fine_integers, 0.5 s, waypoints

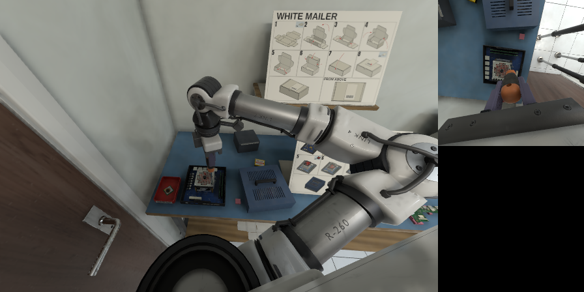R 561 -85 244, 0 -1 -100, -100 -1 0, 31. Base. Head -16 45. Camera 248 -23 620, 68 -20 -71, -28 -96 0
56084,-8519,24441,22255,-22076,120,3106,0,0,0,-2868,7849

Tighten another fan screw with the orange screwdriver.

56364,-8436,24490,30723,-6144,43,2147,-19,-19,-10,-2718,7837
